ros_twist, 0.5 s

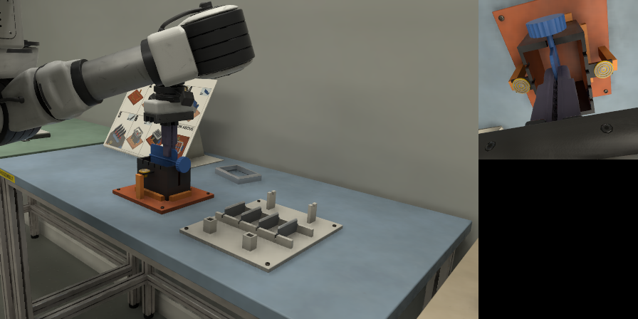R 616 2 117, 0 0 -100, -100 9 0, 2. Base. Camera -67 -678 346, 79 56 -25, 58 -81 4

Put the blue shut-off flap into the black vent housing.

twist: {linear: {x: 0.000, y: 0.000, z: -0.070}, angular: {x: 0.00, y: 0.00, z: 0.00}}
gripper: {position: 0.000}
cmd_vel: {linear: {x: 0.000, y: 0.000}, angular: {z: 0.000}}
